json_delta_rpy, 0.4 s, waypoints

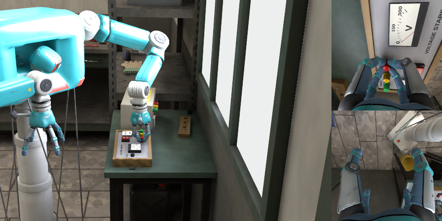R 319 -153 177, 0 0 -100, 0 100 0, 126, tips 0 -73 123, 72 0 123, 0 72 123, -72 0 123. L 313 319 46, 4 6 -100, -1 -100 -6, 11, tips 0 12 122, 11 0 121, 0 -13 122, -14 0 121. Base. Camera 1472 -914 815, -60 72 -35, 76 65 3

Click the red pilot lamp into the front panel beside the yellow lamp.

{"right": {"position": {"x": 1.2, "y": 0.6, "z": 0.5}}, "left": {"position": {"x": -0.5, "y": 1.4, "z": 18.4}, "rotation": {"roll": -0.3, "pitch": 0.0, "yaw": 0.0}, "thumb": {"thumb_x": 0.0, "thumb_y": 0.3, "thumb_z": -0.7}, "index": {"index_x": 0.8, "index_y": 0.0, "index_z": -0.1}, "middle": {"middle_x": 0.0, "middle_y": 0.2, "middle_z": -0.2}, "ring": {"ring_x": 0.0, "ring_y": 0.0, "ring_z": -0.1}}, "base": {"forward": 0.1, "left": 0.0, "turn_left": 0.0}}
